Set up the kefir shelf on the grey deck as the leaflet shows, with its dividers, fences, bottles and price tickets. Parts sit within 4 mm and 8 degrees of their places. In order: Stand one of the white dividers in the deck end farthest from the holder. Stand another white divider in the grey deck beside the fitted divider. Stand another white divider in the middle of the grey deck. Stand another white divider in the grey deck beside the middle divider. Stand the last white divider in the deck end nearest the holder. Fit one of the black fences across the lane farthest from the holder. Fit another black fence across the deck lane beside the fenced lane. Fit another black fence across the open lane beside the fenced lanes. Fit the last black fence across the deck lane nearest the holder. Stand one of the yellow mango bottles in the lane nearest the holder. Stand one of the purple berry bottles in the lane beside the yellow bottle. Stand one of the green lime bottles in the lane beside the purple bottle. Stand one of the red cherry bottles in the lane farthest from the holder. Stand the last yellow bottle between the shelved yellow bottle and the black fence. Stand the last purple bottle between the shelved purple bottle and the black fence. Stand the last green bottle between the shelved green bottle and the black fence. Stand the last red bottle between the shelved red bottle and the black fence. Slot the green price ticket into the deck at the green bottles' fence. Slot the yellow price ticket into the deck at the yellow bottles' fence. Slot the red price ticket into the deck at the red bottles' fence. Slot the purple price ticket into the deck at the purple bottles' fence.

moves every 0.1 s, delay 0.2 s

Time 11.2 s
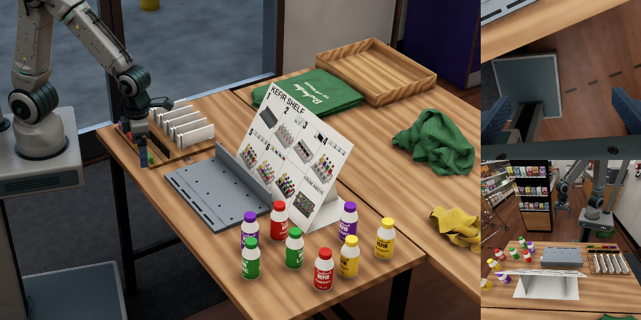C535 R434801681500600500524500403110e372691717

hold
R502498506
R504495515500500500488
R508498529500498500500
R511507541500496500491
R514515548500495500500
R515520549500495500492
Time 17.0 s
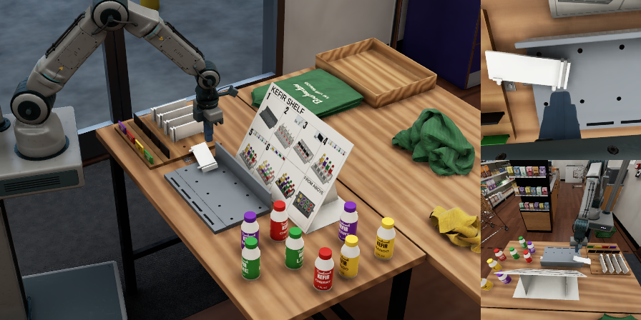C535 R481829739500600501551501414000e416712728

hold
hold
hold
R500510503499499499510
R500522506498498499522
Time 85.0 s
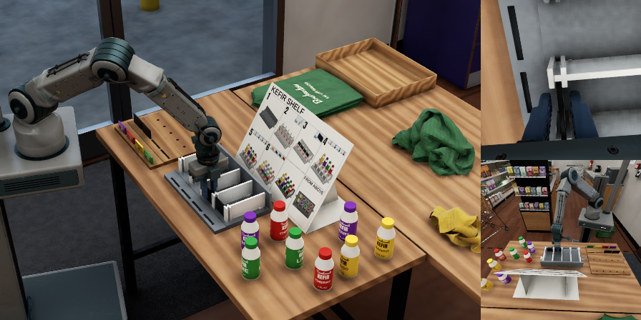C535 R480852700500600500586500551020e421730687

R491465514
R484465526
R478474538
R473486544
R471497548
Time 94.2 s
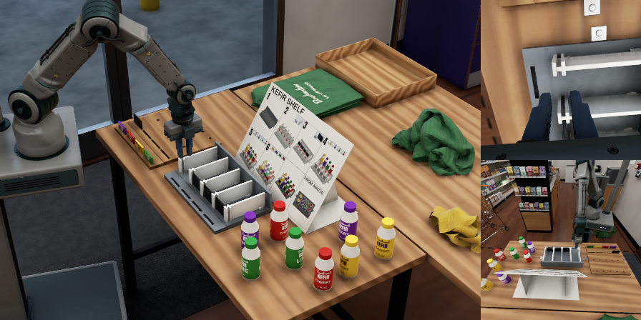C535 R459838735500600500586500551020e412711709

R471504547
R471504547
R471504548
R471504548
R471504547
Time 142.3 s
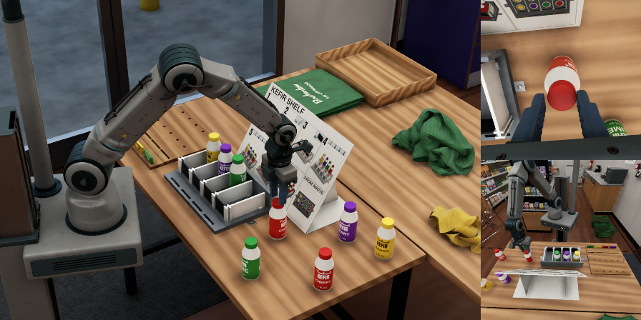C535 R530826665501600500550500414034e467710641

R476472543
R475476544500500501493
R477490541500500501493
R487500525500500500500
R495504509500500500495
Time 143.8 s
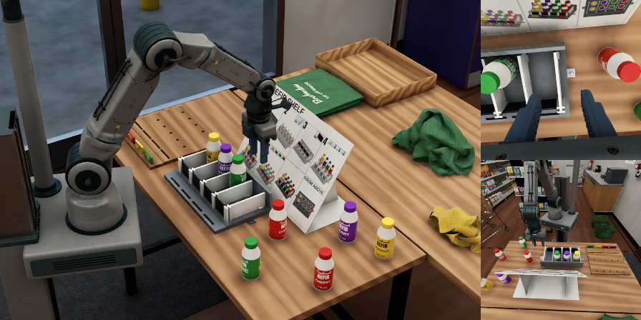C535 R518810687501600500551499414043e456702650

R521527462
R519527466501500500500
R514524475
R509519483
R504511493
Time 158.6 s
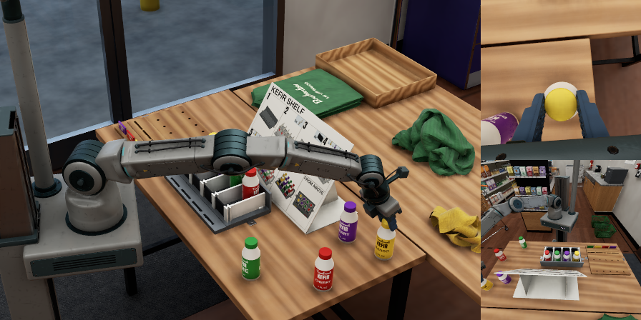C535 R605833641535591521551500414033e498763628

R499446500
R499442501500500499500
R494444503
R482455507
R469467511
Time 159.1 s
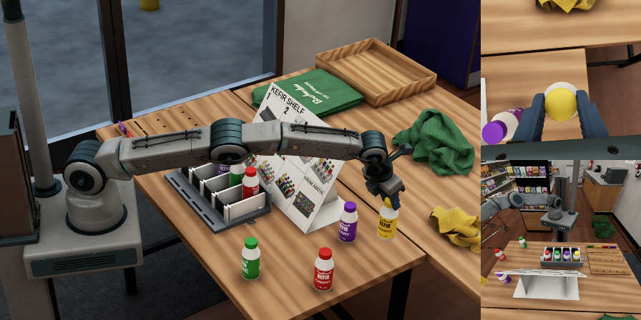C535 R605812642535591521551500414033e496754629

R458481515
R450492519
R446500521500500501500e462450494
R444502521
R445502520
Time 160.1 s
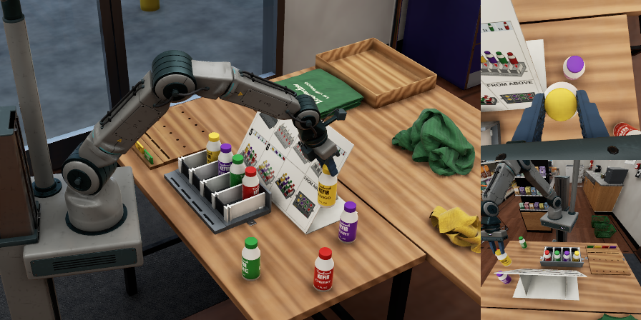C535 R561799659536591520551499414033e463708628

R446501521
R446501520
R446502520
R446502521
R446501521
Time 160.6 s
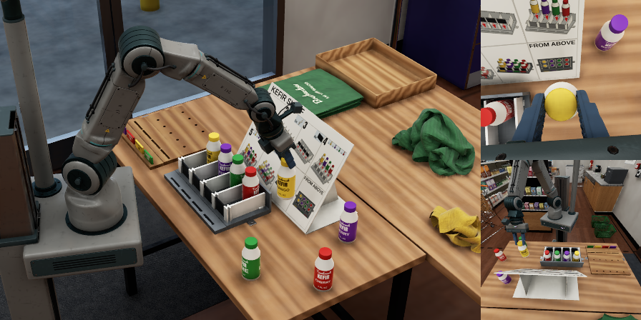C535 R534800670536591520551499414033e445696635

R446501520
R447502522
R448502524
R451502529500500501500
R455502534
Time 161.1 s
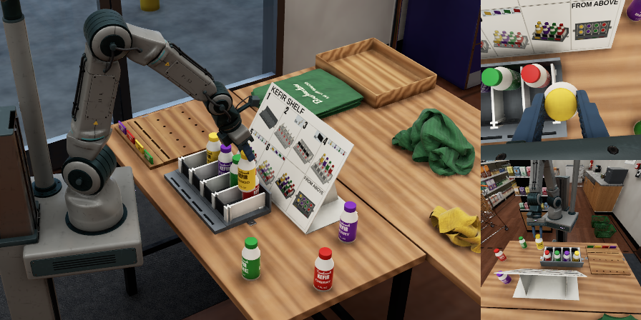C535 R507802681536591520551499414033e426690643

R461502541
R466502546
R472503550500500501500
R477503553500500501500
R481503555
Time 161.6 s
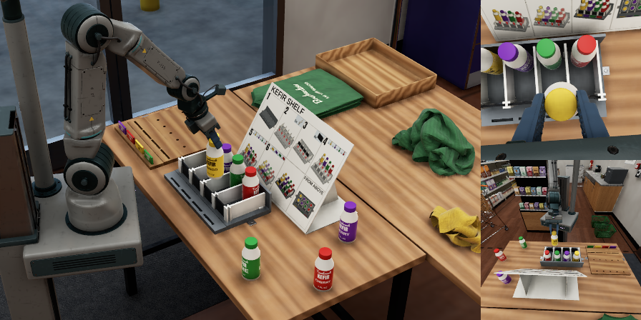C535 R485803700535592520551499414033e415689648

R481503555
R482509552e533511525
R483519547
R488534534
R493546519
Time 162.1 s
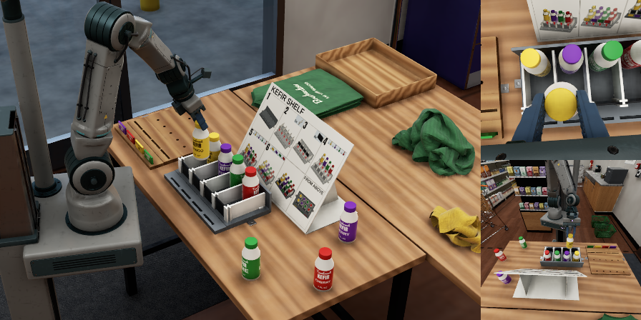C535 R475805727535592519551499414033e429692657

R496545506500500501500
R498536500
R500521498
R500509498
hold
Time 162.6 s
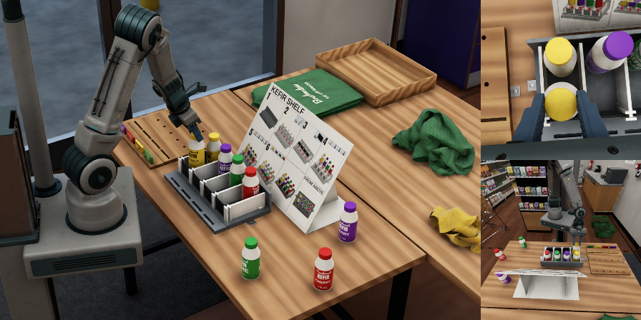C535 R472824738534592520551500414033e441701674

hold
hold
hold
R501503500500500499500
R502508500
R502509500500500499500
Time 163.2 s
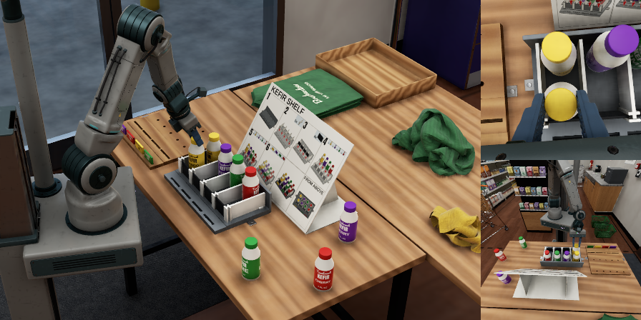C535 R472827737534592520551500414033e442702676

R501505500
R500501499
hold
hold
R500501499500500500517
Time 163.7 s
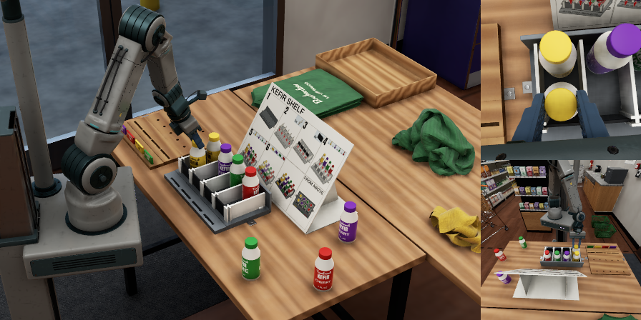C535 R472830737536591520551499414033e443703678

hold
R500501500
hold
hold
hold
hold
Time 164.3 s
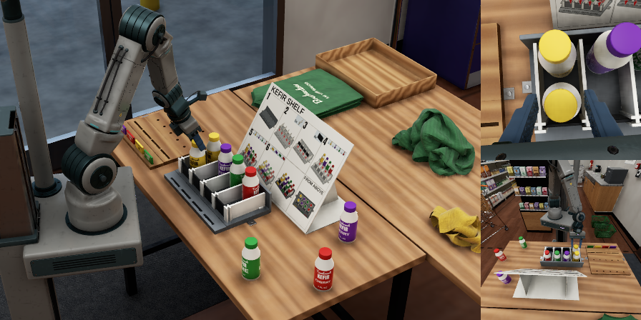C535 R473830737536591520551499414050e443703678

R502487499
R506474496
R516465489499498501500
R527467481498494502503
R539476475497491503500
R544486471496489503500
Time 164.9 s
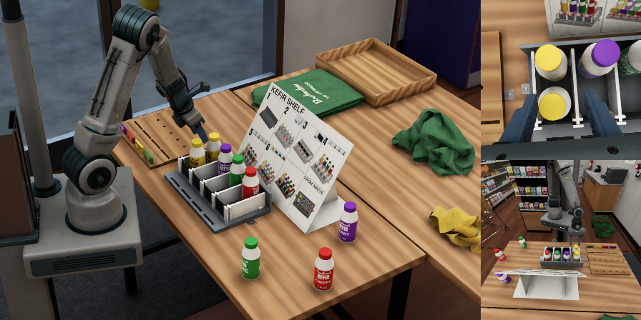C535 R476820734534592520552499415050e441699671

R546494469495488503500e528507465
R547497468495489503500e531510466
R547499467496489502500e531513466
R547499468496489502503
R546500468496489503500
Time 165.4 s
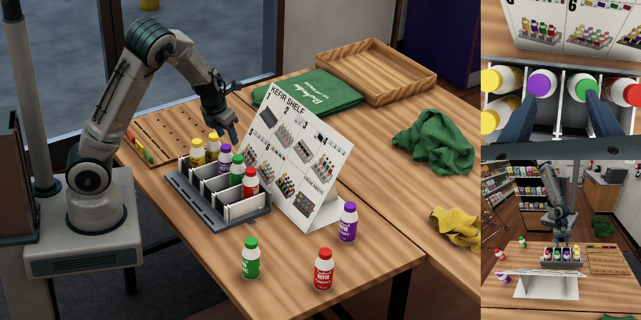C535 R499814719525595518567496426053e451700652

R547499468495489503500
R547499467495490502500
R547499468496490502500
R546500468496489503500
R547500468495489503503
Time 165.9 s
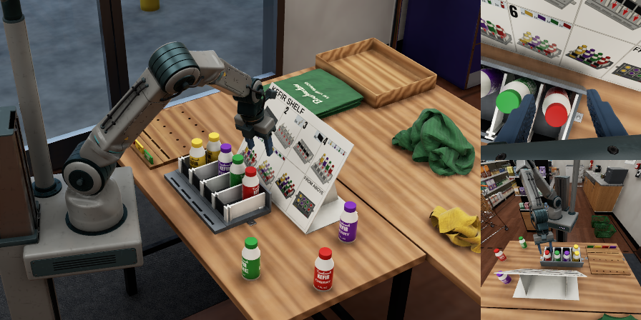C535 R522814702518597515580495440056e465709636

R547500468495489502500
R547499468495490502500e523529485
R547499467496490502500
R547500468496490503503
R547500469495489502500
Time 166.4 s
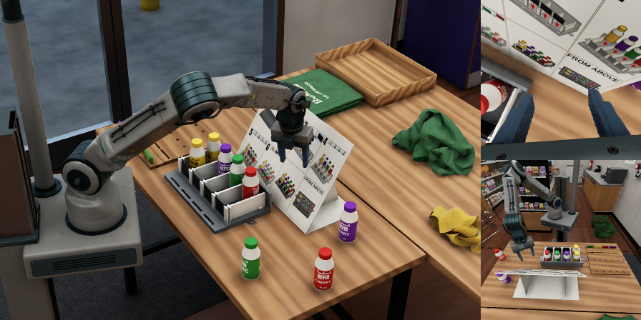C535 R545813685510599510590496457059e477722626

R547500469495489502500
R547502468495489502500
R546507468495489503500
R541519472496490502500
R535529477497493501503
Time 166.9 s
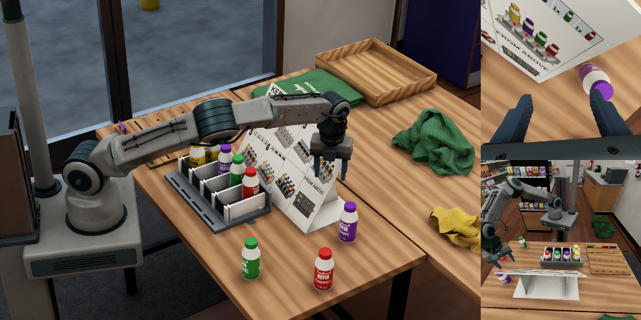C535 R569814668503600504597498475062e489739626

R522532485498496500500
R511527493
R503516498
hold
hold
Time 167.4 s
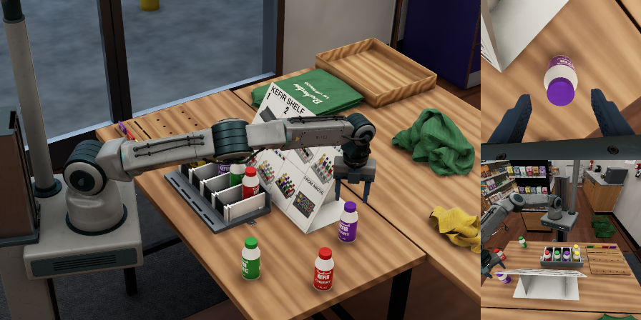C535 R581827659500600500599500484065e498758633

hold
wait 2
R500500501
Re500496505
R500500500e500492511
Re498489513
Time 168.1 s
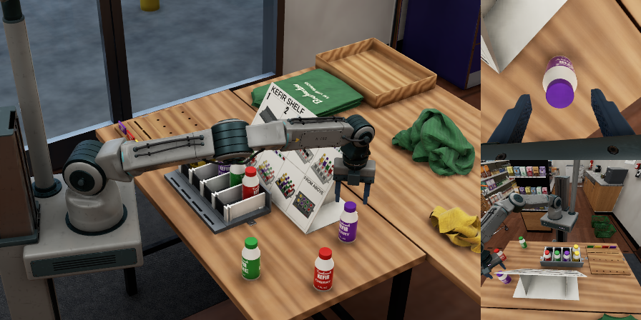C535 R581827659501600500599499484065e498758633

R500500499e499491513
Re499492513
Re499493514
Re499494513
hold
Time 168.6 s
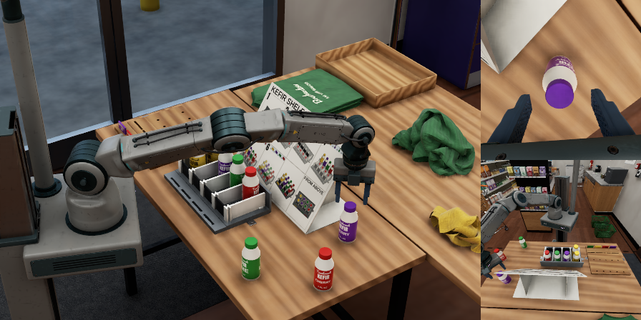C535 R581827659501600500599499484065e497754639

R500500499
hold
hold
hold
R499507500
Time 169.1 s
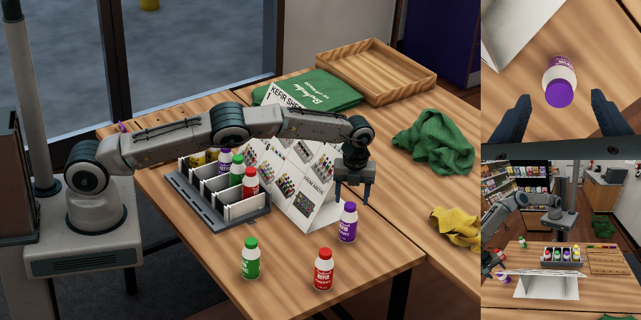C535 R581827659501600500599499484065e496752642

R499513501500500501487
R499516500
R499513500
R499508500
R500505500
hold
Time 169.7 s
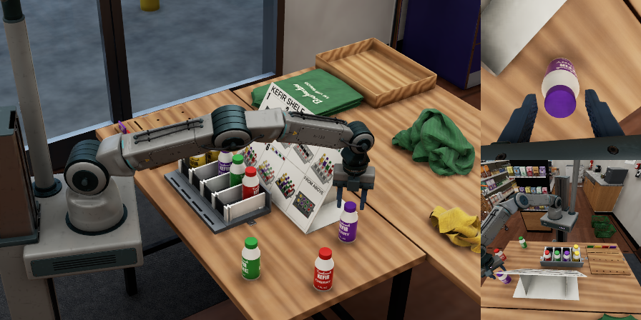C535 R581833660500600500599500484052e497755642

hold
hold
R499500500500500500474
hold
hold
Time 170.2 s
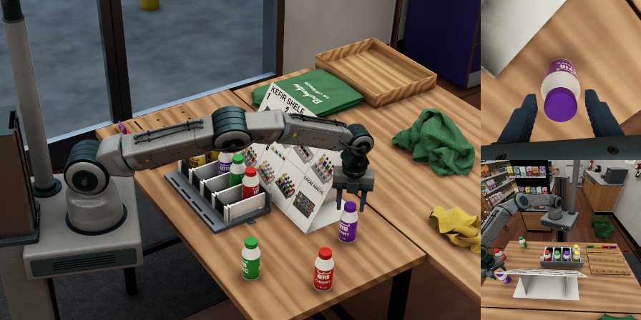C535 R581834660500600500599500484052e497755642

hold
hold
R500500500500500500492
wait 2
R500487500500500500490
R500473500
R501456500
R498448500
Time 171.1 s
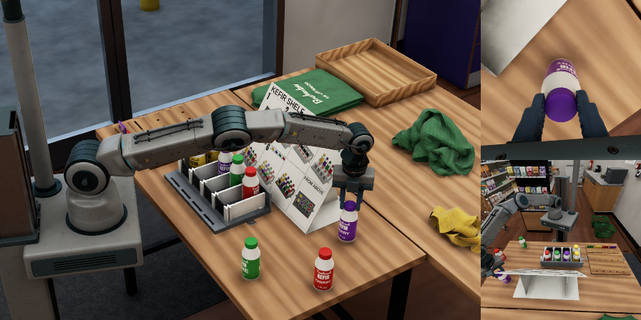C535 R581831660500600500599500484033e497755642

R489446501500502500500
R476452502500504500500
R461467502500507500500
R450483503500510500500
R444494503500512500500
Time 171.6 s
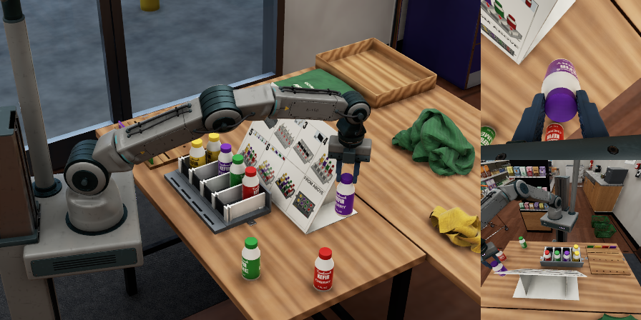C535 R575808660500600500598500480033e491740641

R442496503500511500500
R442498503500511501500
R442498503500511501500
R443498504500511501500
R443498506500511501500
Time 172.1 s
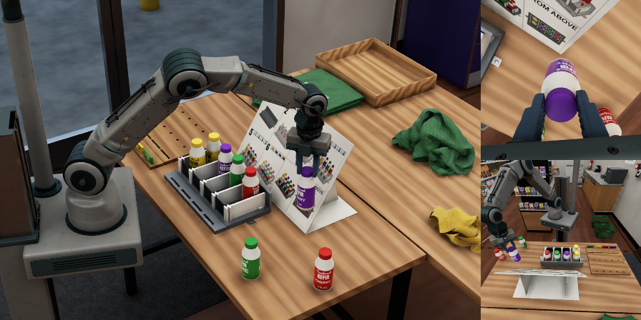C535 R546805662501600500592499461033e471714638

R444498511500511501500
R446498517500511501500
R450498525500511501500
R455498532500512500500
R460498539500512500500
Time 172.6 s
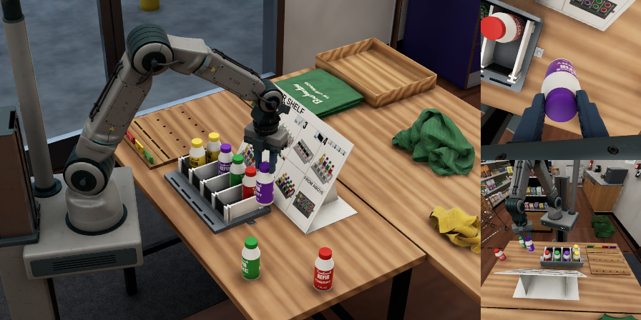C535 R518804668501600500583500444033e451699641

R465498544500511500500
R468498547500510501500
R469498548500511501500
R469498548500511500500
R469498548500511500500
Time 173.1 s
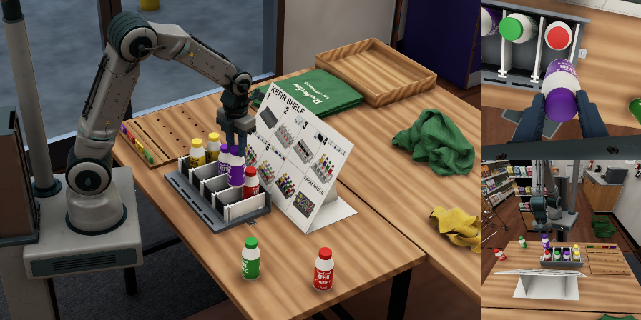C535 R500804690500600500570500429033e441695649

R470499548501511500500
R471503547501511500500
R474516541500509500500
R479531533500507501500
R488544519
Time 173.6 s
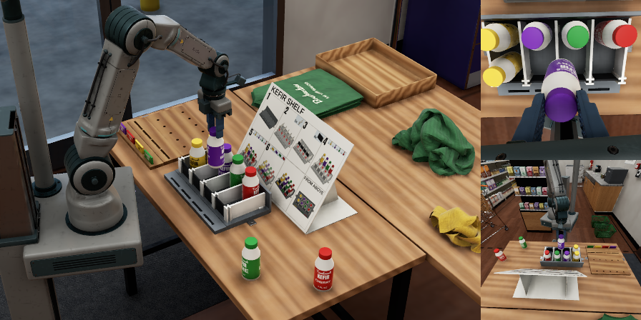C535 R485805714501600500555500416033e438695658

R496549507
R499543500
R500531499
R500516500
hold
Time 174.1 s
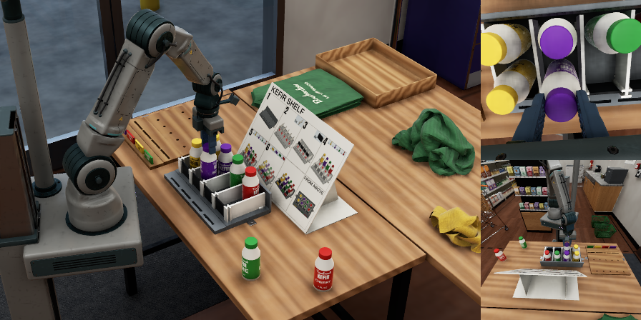C535 R481826722500600500551500414033e449703670

hold
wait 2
R500501499
R499503499
R499505499500500499500
R500504500
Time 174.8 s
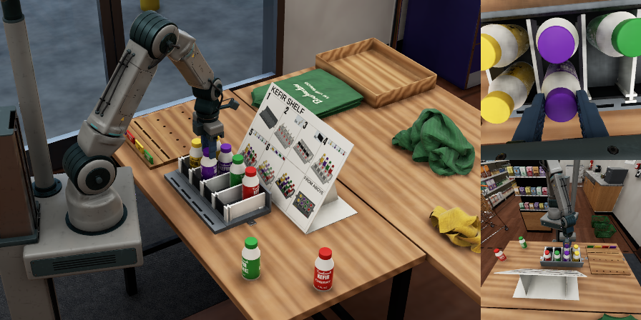C535 R481829721500600500551500414033e451705672

R500502500
hold
hold
R500501500500500500517
hold
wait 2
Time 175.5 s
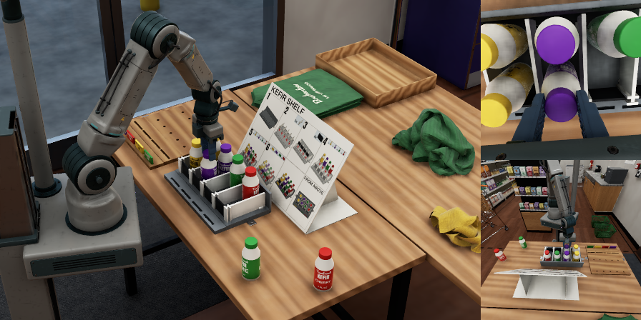C535 R481831721501600500551500414033e451705673

hold
hold
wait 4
R500488497
R502476493
R507469480
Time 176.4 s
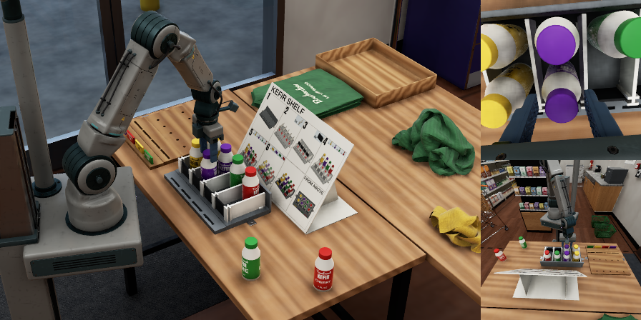C535 R481831721501600500551500414050e451705673

R511472466500500500503
R515482455
R516492450
R517500448
R517503448500500501503e500496475
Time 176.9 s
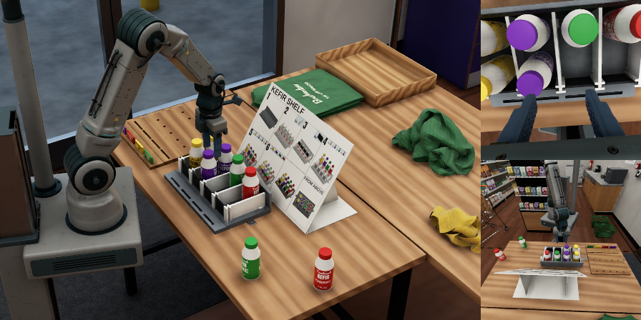C535 R484819709501600500551500414053e444698661

R516503447e502498476
R517503447
R517504448
R517504448499501500503
R517504448
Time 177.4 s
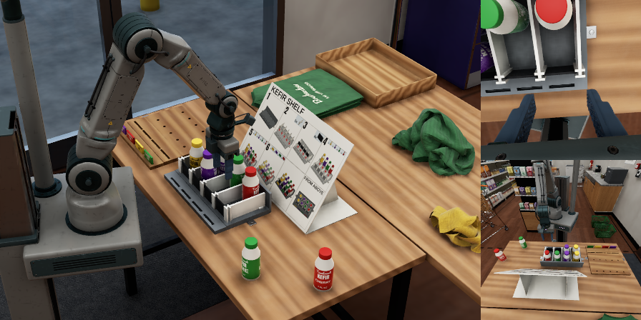C535 R492820682500600501551501414056e444696649

R517503448
R517504448
R517504448500500499503
R517504448
R517504448
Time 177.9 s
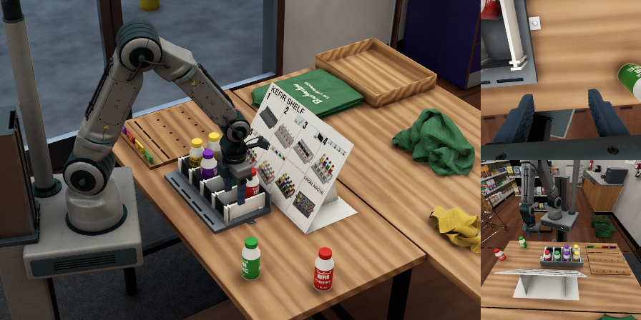C535 R501822656500600500551500414059e446697639

R516506449
R515508452
R512510463
R508512476499500500503
R504509489
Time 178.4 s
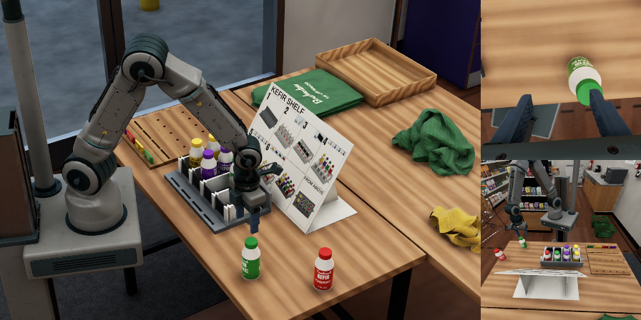C535 R508824629500600501551500414062e450700628

hold
hold
hold
R500500500
hold
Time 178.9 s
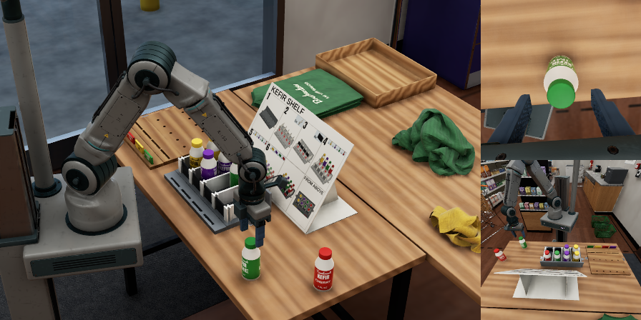C535 R511828623500600500551500414065e454702625

hold
R500506500
R500513499500500500487
R500516499
R500513500
R499508500
R500505500
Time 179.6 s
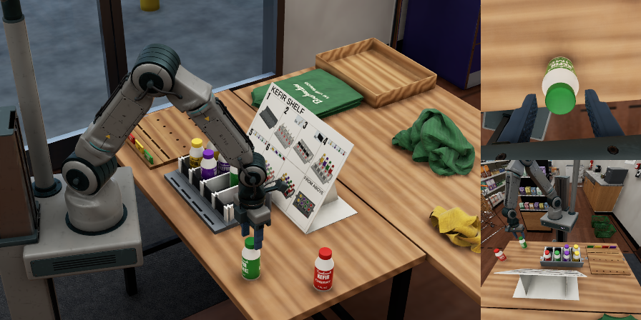C535 R511832623500600500551500414052e456704624

hold
hold
hold
R500500500500500500474
hold
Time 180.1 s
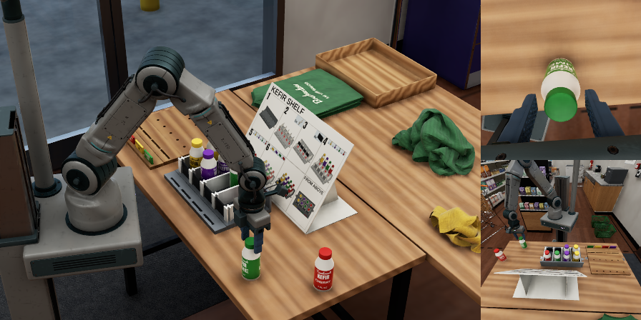C535 R511834623500600500551499414052e458705624

hold
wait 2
R500500500501500500492
hold
hold
R500500500500500500500
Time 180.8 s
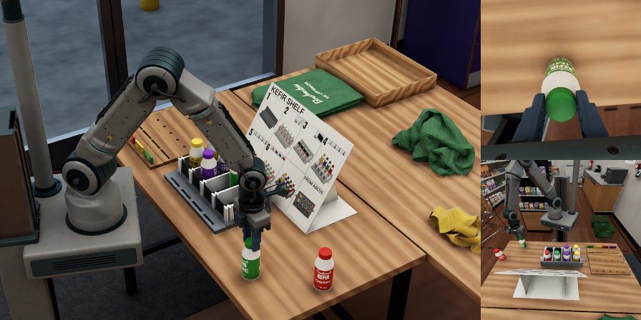C535 R511834623500600500551500414032e458705624

R499494502500500500490
R498482504
R496471513
R493465526
R490468539
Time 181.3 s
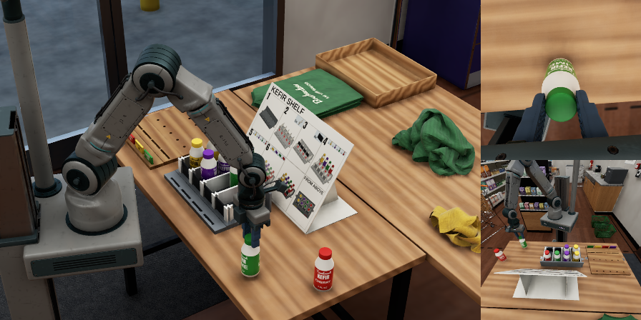C535 R510830624500600500551500414032e456704624

R488474547
R486481550
R486484551
R486486552
R487486552
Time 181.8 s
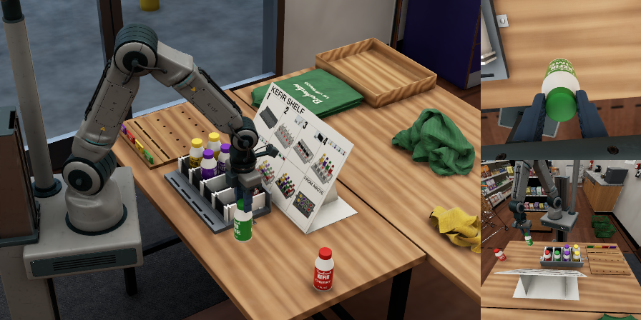C535 R505817645501600500551500414032e444696635

R486486552
R486486552500500500500
R486486552
R487486552
R486488552
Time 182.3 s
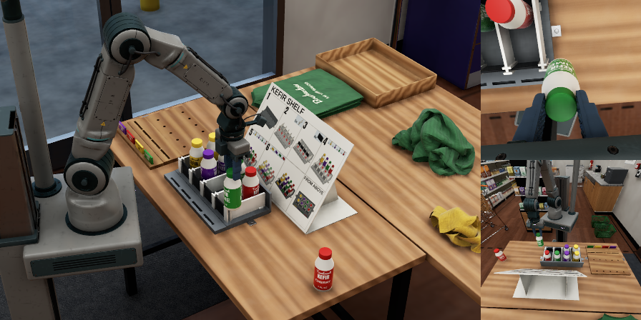C535 R498810672501600500551499414032e438693644

R486491553
R486502550e512506514
R488517545
R491534533
R495545520
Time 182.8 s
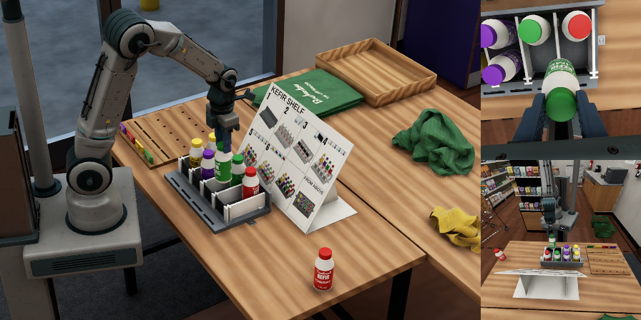C535 R491807698501600499551499414032e438694652

R497545508
R499536501
R499522499
R500509500
hold
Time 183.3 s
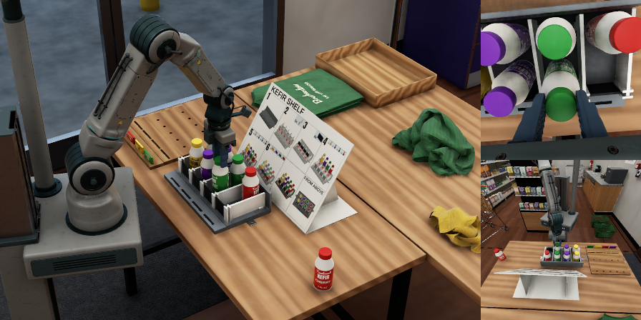C535 R490827706501600500551500414032e452702661

R500499499
hold
R500500499
R500502499
R500504499
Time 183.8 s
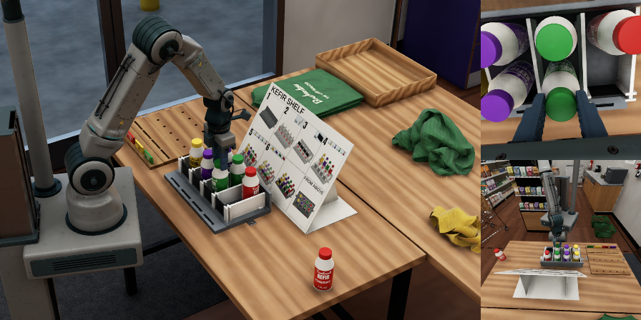C535 R489829706501600500551500414032e454703662

R500504500
R500503500
hold
hold
hold
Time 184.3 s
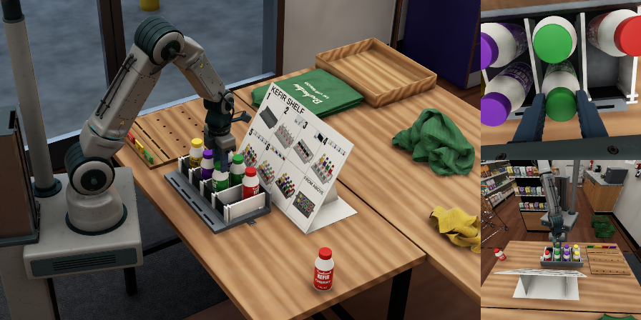C535 R490830705501600500551500414032e455704662

R500500500500500500518
hold
hold
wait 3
R501488498
R504475494
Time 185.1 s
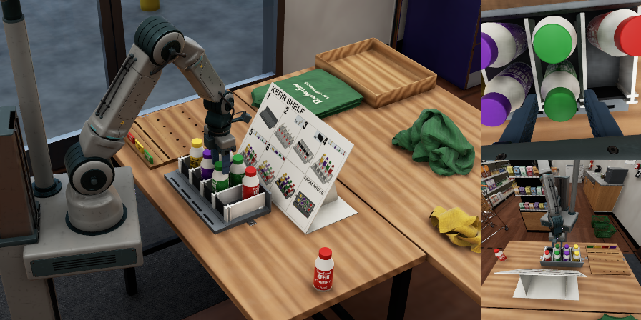C535 R490830705501600500551500414050e455704662

R512468483
R521470472500500500503
R530480463
R533491458
R534500455
